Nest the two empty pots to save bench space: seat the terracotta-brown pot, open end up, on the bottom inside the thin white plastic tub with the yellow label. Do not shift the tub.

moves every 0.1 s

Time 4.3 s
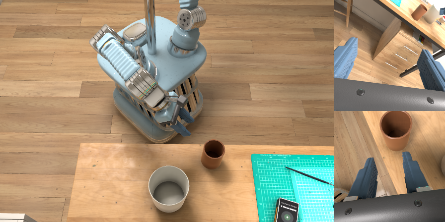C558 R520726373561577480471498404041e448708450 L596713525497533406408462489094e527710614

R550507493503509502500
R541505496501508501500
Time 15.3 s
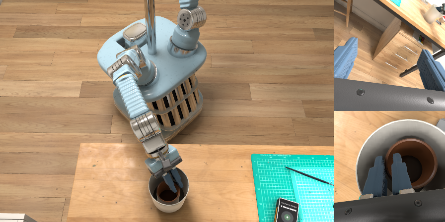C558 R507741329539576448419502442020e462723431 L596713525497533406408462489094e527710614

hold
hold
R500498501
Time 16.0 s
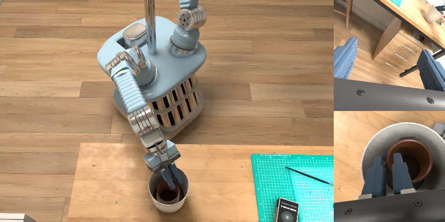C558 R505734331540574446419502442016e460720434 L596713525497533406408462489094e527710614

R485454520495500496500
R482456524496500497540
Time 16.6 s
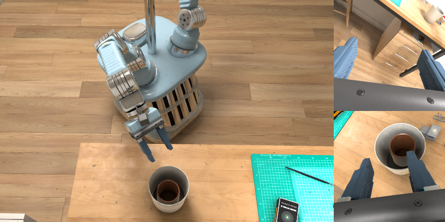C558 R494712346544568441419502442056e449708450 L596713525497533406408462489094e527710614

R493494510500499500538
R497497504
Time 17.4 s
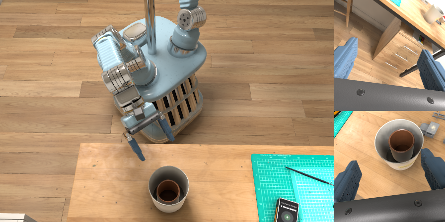C558 R492712349544568442419502441094e448707452 L596713525497533406408462489094e527710614

hold
hold
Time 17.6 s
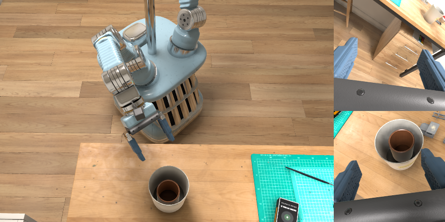C558 R492712349544568442419502441094e448707452 L596713525497533406408462489094e527710614

hold
hold
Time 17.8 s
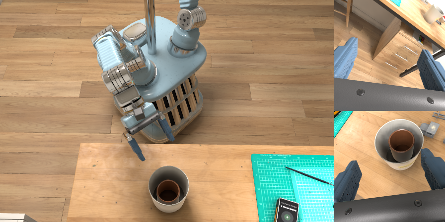C558 R492712349544568442419502441094e448707452 L596713525497533406408462489094e527710614

done
